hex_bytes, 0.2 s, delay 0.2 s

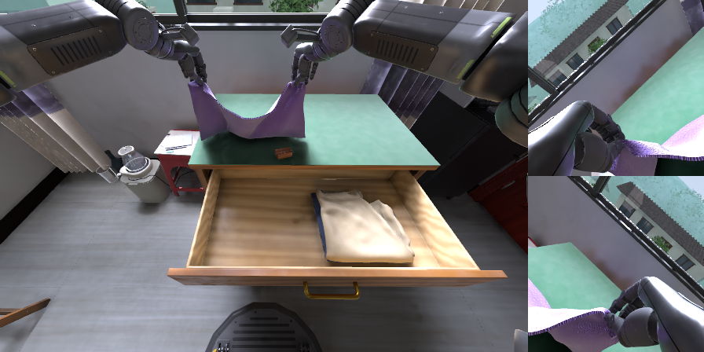R 105 225 565, -5 97 25, -21 -26 94, 0, tips 21 51 120, 21 63 127, 4 48 122, -12 50 122, -27 52 109. L -195 222 565, 6 97 26, -22 26 -94, 0, tips 15 -50 120, 22 -60 126, 5 -57 125, -13 -51 121, -28 -54 109. Base. Head 0 39. Camera 633, 0 76 65, 100 0 0

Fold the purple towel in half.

7608077147DC7F2811FFF8008008008008008008008008008008008008008008008367BE72E82D8007EBFFE800800800800800800800800800800800800800800800800800800800800
